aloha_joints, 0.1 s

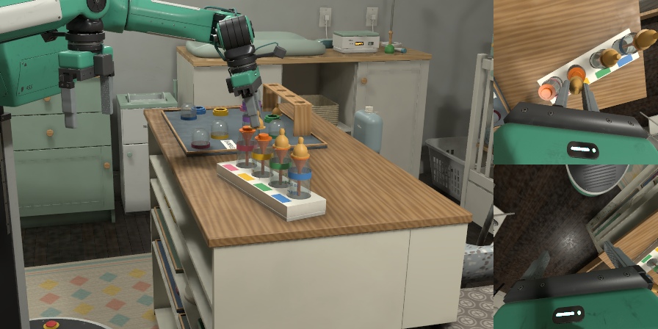R joints 90 65 -80 132 -83 98 -112, 421 -272 1097, 0 0 -100, 0 100 0, 110. L joints 77 37 -79 107 -113 93 77, 602 147 1010, 25 5 -97, 17 -99 -1, 25. Torso joints 690. Base. Camera 1116 -1316 1385, -33 90 -30, 94 35 1
[1.347, 0.642, -1.386, 1.865, -1.981, 1.621, 1.347, 0.23, 1.578, 1.127, -1.396, 2.300, -1.448, 1.703, -1.959, 1.00, 0.690, 0.000, 0.000, 0.000]

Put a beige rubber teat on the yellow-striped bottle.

[1.348, 0.632, -1.385, 1.824, -1.983, 1.609, 1.318, 0.21, 1.578, 1.127, -1.395, 2.300, -1.447, 1.703, -1.959, 1.00, 0.690, 0.000, 0.000, 0.000]
